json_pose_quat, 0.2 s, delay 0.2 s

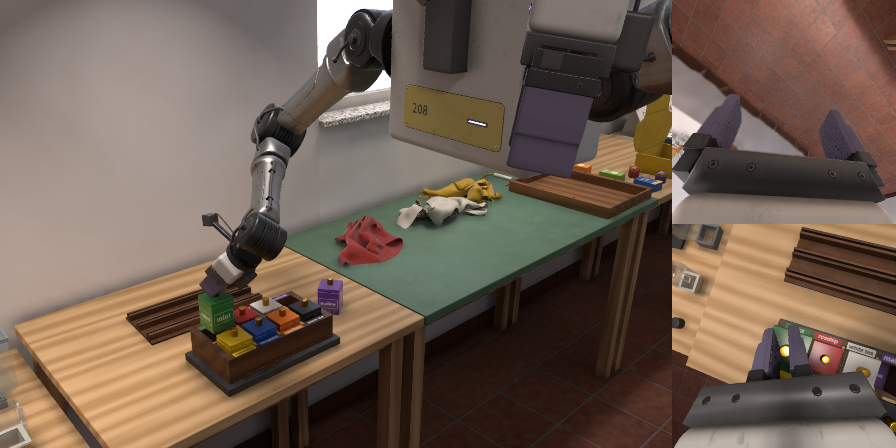R 328 -399 185, 37 -59 -72, -85 -53 0, 14. L 428 420 670, 19 -2 -98, -77 -62 -13, 94. Camera 797 691 785, -54 -76 -37, -81 58 0
{"right": {"position": [0.328, -0.399, 0.185], "rotation": [0.179, 0.811, -0.451, 0.327], "gripper": 0.014}, "left": {"position": [0.428, 0.420, 0.670], "rotation": [0.030, -0.897, 0.432, -0.090], "gripper": 0.094}}

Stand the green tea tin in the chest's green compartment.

{"right": {"position": [0.327, -0.400, 0.177], "gripper": 0.000}}
